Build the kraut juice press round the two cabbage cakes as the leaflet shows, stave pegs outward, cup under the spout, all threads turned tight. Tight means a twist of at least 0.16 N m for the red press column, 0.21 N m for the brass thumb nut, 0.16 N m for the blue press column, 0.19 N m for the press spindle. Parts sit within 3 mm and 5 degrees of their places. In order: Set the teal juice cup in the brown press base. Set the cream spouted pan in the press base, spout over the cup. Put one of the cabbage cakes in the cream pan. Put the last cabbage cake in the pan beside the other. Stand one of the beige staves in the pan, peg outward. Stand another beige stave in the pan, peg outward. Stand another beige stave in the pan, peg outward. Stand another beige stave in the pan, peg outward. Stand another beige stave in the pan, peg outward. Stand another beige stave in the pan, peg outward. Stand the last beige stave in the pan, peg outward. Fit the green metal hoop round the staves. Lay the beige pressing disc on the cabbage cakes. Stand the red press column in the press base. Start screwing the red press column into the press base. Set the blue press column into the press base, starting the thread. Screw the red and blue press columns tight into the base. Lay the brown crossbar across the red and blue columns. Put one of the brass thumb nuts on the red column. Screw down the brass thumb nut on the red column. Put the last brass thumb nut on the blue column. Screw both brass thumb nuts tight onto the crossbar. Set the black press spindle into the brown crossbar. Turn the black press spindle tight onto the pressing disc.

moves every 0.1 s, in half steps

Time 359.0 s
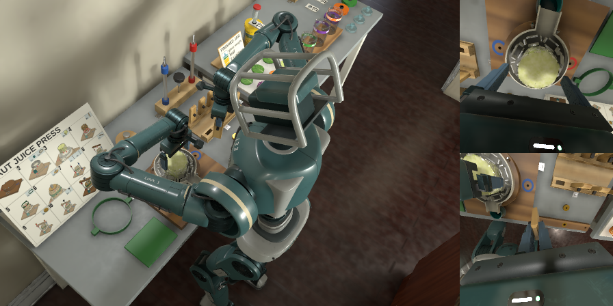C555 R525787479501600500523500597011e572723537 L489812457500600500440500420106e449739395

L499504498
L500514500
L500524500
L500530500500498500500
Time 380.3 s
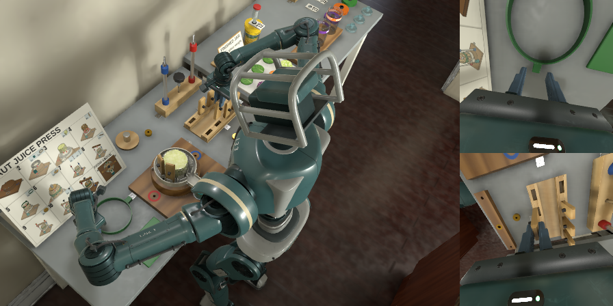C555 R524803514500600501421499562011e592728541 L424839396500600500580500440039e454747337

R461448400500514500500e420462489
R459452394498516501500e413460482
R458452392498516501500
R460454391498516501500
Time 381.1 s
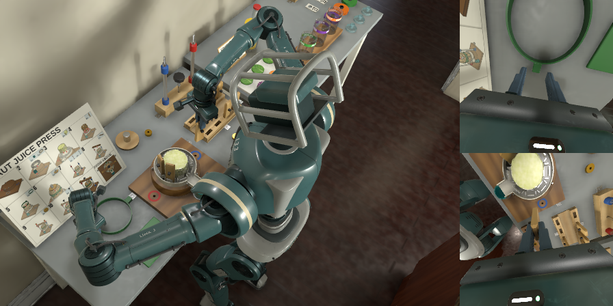C555 R509783472500600501436500577011e554712526 L424838396500600500580500440039e454747336

R460456391500514500500
R460462395500516500500
R465486409498514501500
R472516428498510501500
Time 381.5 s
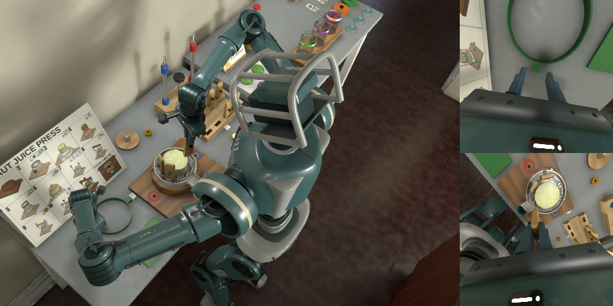C555 R500775447500600501446499584011e538705510 L424839396500600500580500440039e454747336

R485552459
R493580483498502501500
R498590497
R498584501
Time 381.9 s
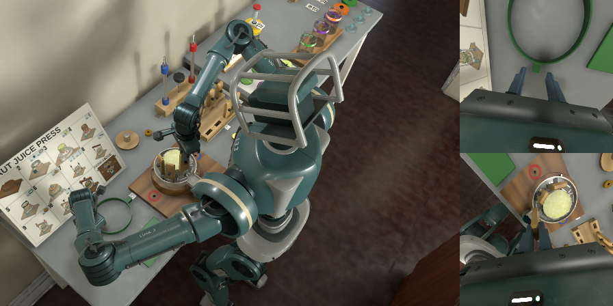C555 R498790441500600500448500585011e531712505 L424839396500600500580500440039e454747336

R500564500500500500500
R500540500e490514493
R501518502
hold
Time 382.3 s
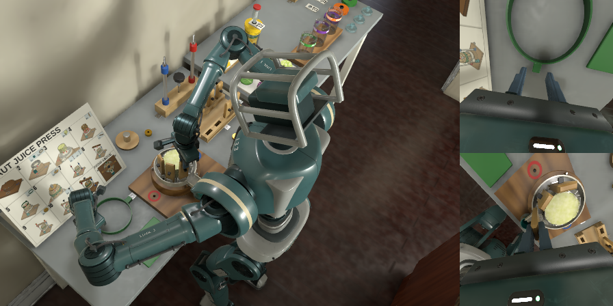C555 R498799441500600500448500586011e528716504 L424838396500600500580500440039e454747336

hold
hold
R498500501
R498502504
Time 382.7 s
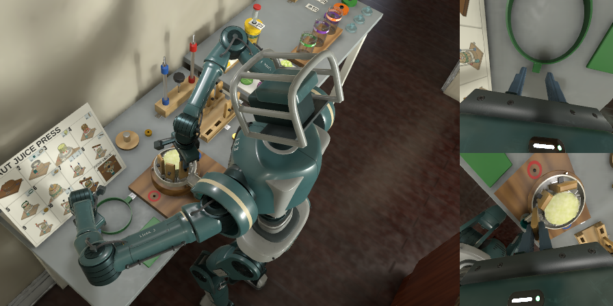C555 R498799441500600500448500585011e528716504 L424839396500600500580500440039e454747336

R496506508502500499500
R494508509
R496512508
R498516507
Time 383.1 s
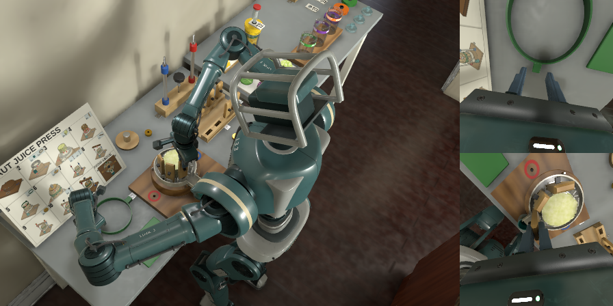C555 R497802443501600501448500585011e528717505 L424839396500600500580500440039e454747336

R499520506
R500522503
R500522500
R502522499
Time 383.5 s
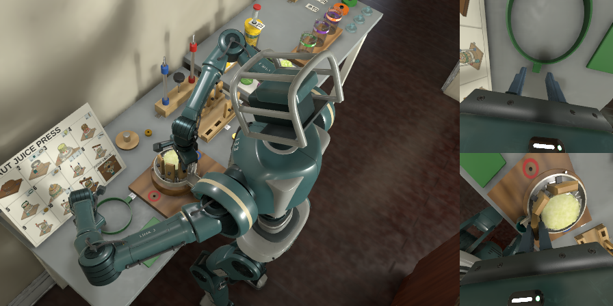C555 R497806444501600501448500585011e527720505 L424839396500600500580500440039e454747336

R502516499
R501510502
R501504502
R501504502
R501504502502500499500
hold
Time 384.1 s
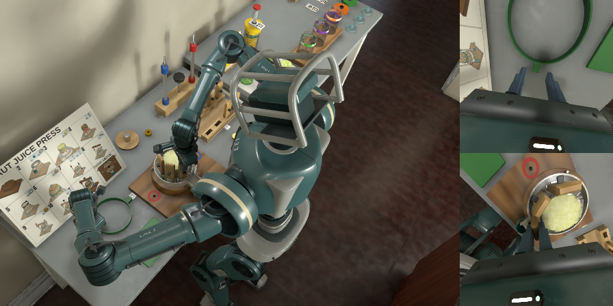C555 R497808444501600501448500586011e527721505 L424839396500600500580500440039e454747336

R501504502502500499515
hold
hold
hold
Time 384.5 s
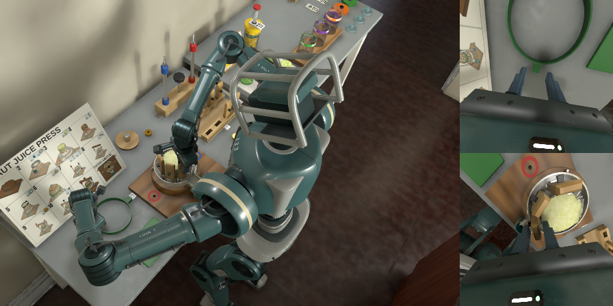C555 R497808444501600501448500586026e527721505 L424839396500600500580500440039e454747336

R500496500
R500484500
R501468502500500500508
R502448513500498500500
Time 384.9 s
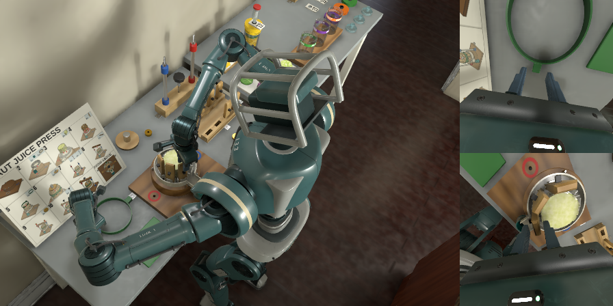C555 R497804444501600501448500585033e528719505 L424839396500600500580500440039e454747336

R505438531500496500500
R509452563499492498500
R513476589499488498500
R516498610500488500500
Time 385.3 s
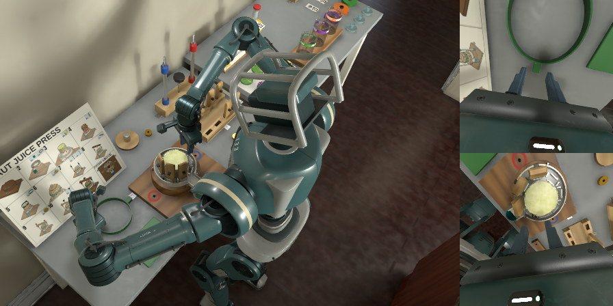C555 R499795459501600501442500582034e537715515 L424839396500600500580500440039e454747336

R516512617500486500500e575508569
R516522617500486500500e575514562
R516526617500486500500e575520554
R519528617502486499500e573524548
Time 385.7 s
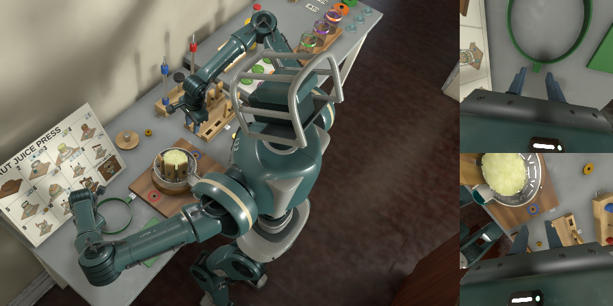C555 R502800484500600500435500576034e554718529 L424839396500600500580500440039e454747336

R517528619502484499500e570526541
R516526617500484500500e566522533
R518526616500486500500
R518526616502486499500
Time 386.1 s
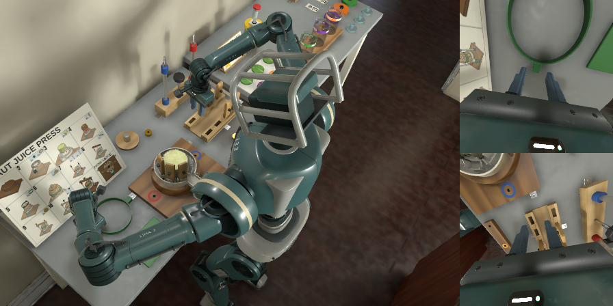C555 R506805508500600500427500568034e568723537 L424838396500600500580500440039e454747336

R518528616502484499500
R515528608500486500500
R514526597500488500500
R510522567500490500500
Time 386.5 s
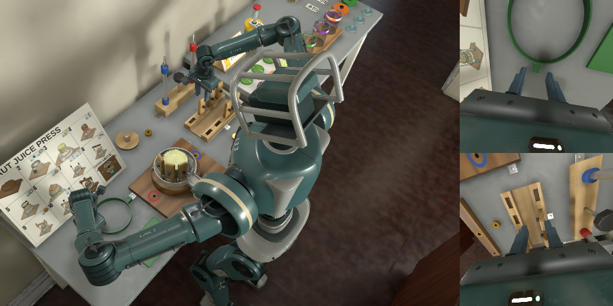C555 R509811530501600500421500561034e578728540 L424838396500600500580500440039e454747336

R504516539
R502508516
hold
hold
hold
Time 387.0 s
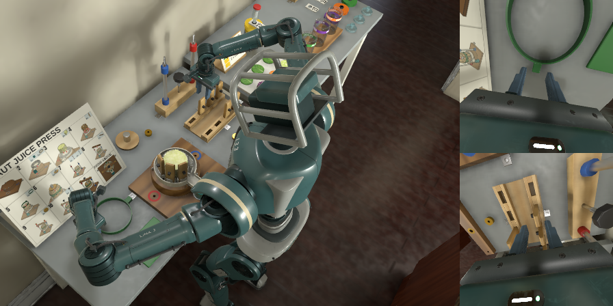C555 R509813534500600500420500560034e579730540 L424839396500600500580500440039e454747336

hold
hold
R497504500
R497508500500498500500
R497522500
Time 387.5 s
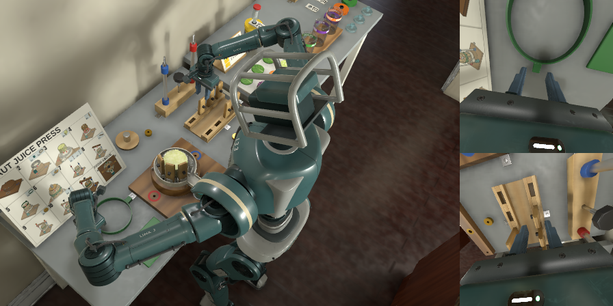C555 R508814533500600500419500559034e578730540 L424839396500600500580500440039e454747336

R498534501
R500544500e484514499
R498544501500500500473e483510497
R500532500e489510498 Le496494505
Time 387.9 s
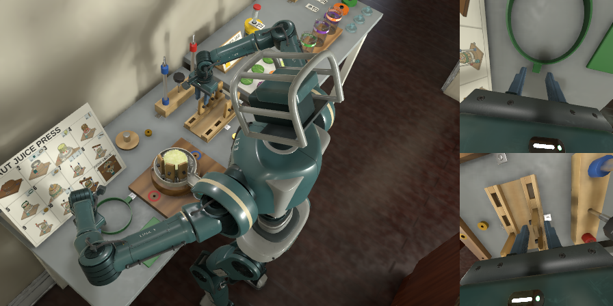C555 R508823534501600500419500559027e575733540 L424839396500600500580500440039e454747337

R500518500
hold
R500502500
hold
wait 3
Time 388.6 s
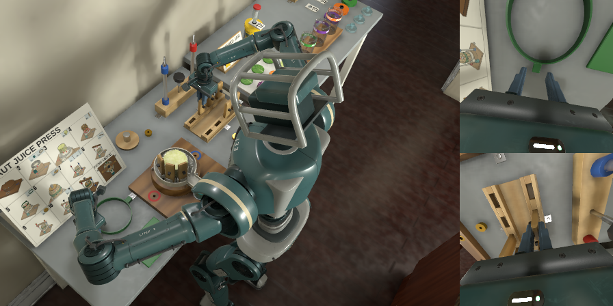C555 R508824533500600500419500559011e575734540 L424839396500600500580500440039e453746337

R500492500
R500480500
R500456500
R498434497
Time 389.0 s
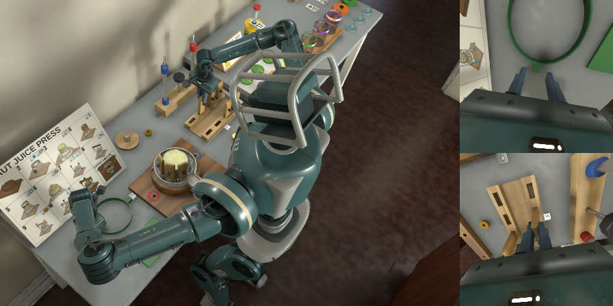C555 R508818533500600500419500559011e576732540 L424839396500600500580500440039e453746337

R493418488500512500500
R488416474500526500500
R477430452500550500500
R468444432500572500500e465462486
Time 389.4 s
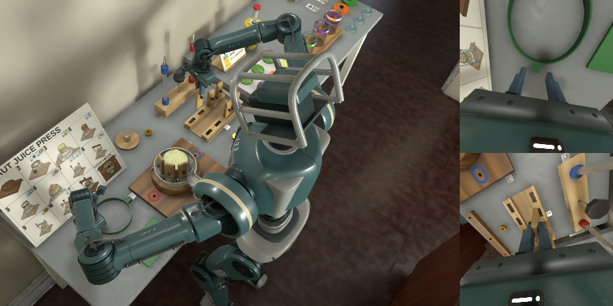C555 R505802526500600500438500578011e577725539 L424838396500600500580500440039e453746337

R462456418500586500500e451462481
R459460414501592502500e445462476
R458462412501596502500e442464471
R457462410498596501500e441464467
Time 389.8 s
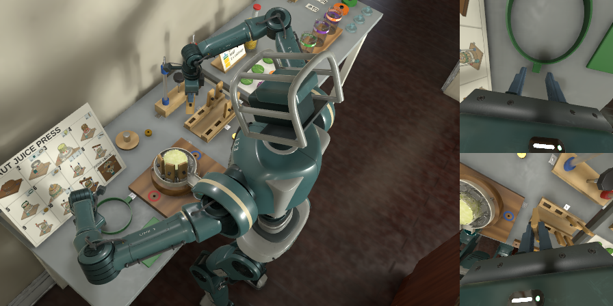C555 R498794510500600501491499600011e566717534 L424839396500600500580500440039e453746337

R458462409498596501500e440464462
R459462414498594501500e442464458
R461462412498594501500e443460450
R459462414500596503500
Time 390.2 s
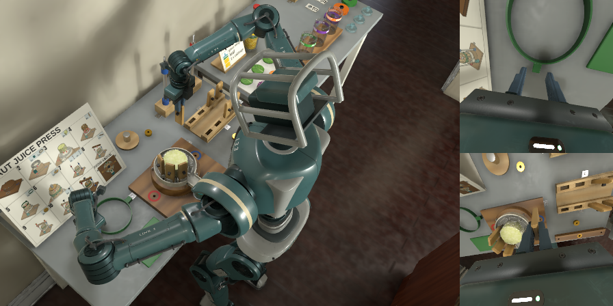C555 R488785489500600500564500577011e553709525 L424839396500600500580500440039e453746337

R459462411501596502500
R459462411500594500500
R459462411498594501500
R460466415498592501500
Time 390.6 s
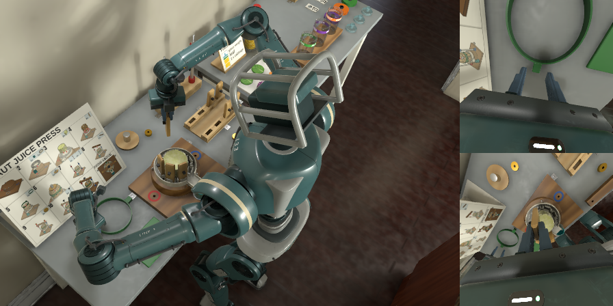C555 R479777470500600500598500519011e542701511 L424839396500600500580500440039e453746337

R466486426498582501500
R471512440498566501500
R483548463500542500500
R493574483500520500500
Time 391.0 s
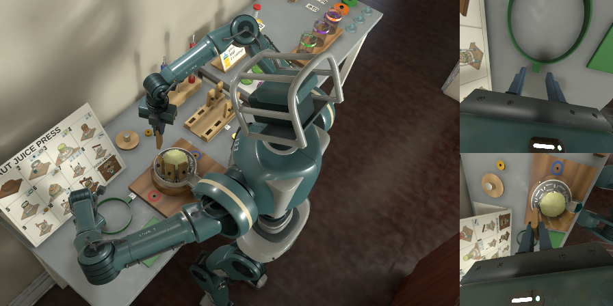C555 R475782459500600500598500478011e534700499 L424839396500600500580500440039e453746337

R496588495
R497584500498502501500
R500564500
R501540502
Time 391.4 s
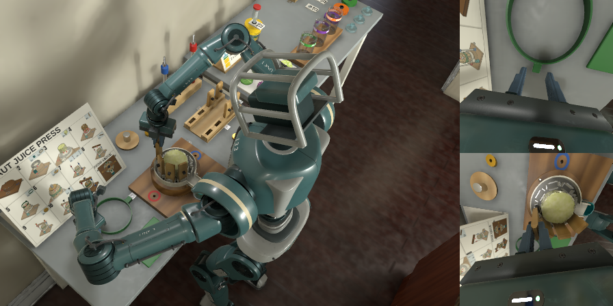C555 R474798459500600499597500476011e529707498 L424839396500600500580500440039e453746337

R501518502 L500500500
R500506500
hold
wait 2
R502502499
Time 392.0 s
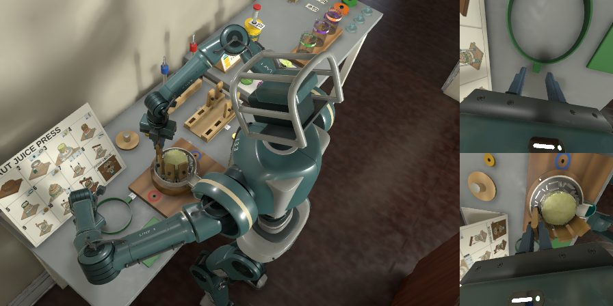C555 R474800459500600499597500476011e528708498 L424839396500600500580500440039e453746337

R504508499
R506514498
R504520499
R502524499
